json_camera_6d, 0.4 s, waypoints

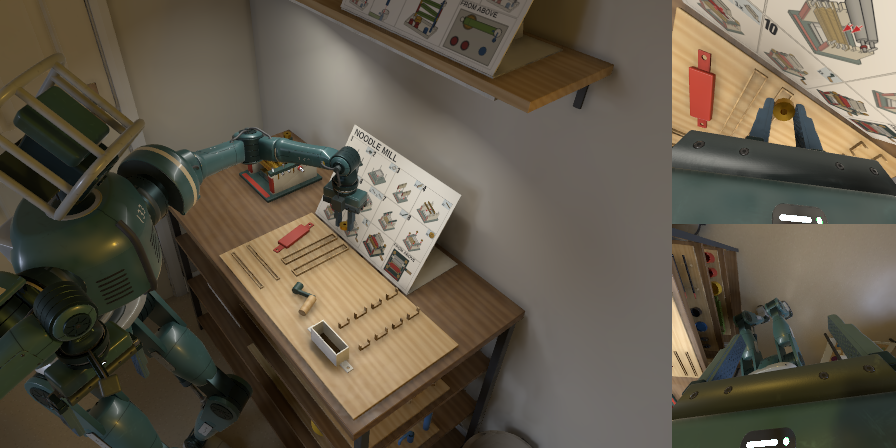R -350 269 821, 0 75 66, -57 54 -62, 110. L 24 0 1470, 0 76 65, 85 34 -40, 27. Base. Camera 1854, 0 -76 -65
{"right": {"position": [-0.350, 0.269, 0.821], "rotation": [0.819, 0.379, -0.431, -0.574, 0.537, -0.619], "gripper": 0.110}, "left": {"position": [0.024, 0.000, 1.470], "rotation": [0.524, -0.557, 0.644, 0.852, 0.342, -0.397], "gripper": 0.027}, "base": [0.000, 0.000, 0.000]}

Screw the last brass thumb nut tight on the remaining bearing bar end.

{"right": {"position": [-0.350, 0.270, 0.821], "rotation": [0.819, 0.378, -0.432, -0.574, 0.537, -0.618], "gripper": 0.110}, "left": {"position": [0.024, 0.000, 1.469], "rotation": [0.525, -0.558, 0.643, 0.851, 0.344, -0.396], "gripper": 0.001}, "base": [-0.045, 0.005, 0.175]}
